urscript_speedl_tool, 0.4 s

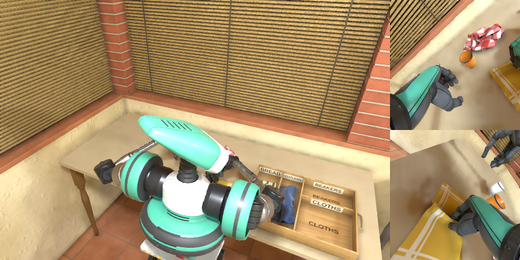R 86 1098 1152, 0 100 0, -89 0 46, 2, tips 15 33 125, 21 49 125, 4 50 126, -13 47 122, -28 49 109. L -108 975 1252, 1 100 1, -43 1 -90, 36, tips 15 -22 124, 21 -72 126, 4 -72 125, -13 -73 122, -27 -75 109. Base. Camera 1915, -1 54 84, 100 1 0

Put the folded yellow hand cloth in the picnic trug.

speedl(in_tool([0.000, 0.001, -0.005, 0.00, 0.00, 0.00]), a=5) # right
rq_move(255) # right
set_thumb([0.000, 0.005, -0.001]) # right
set_index([0.000, -0.004, -0.001]) # right
set_middle([0.000, 0.000, 0.000]) # right
set_ring([0.000, 0.000, 0.000]) # right
set_little([0.000, 0.000, 0.000]) # right
speedl(in_tool([0.000, 0.000, 0.000, 0.00, 0.00, 0.00]), a=5) # left
rq_move(160) # left
set_thumb([0.000, 0.000, 0.000]) # left
set_index([0.000, 0.000, 0.000]) # left
set_middle([0.000, 0.000, 0.000]) # left
set_ring([0.000, 0.000, 0.000]) # left
set_little([0.000, 0.000, 0.000]) # left
set_base([0.000, 0.000, 0.000])
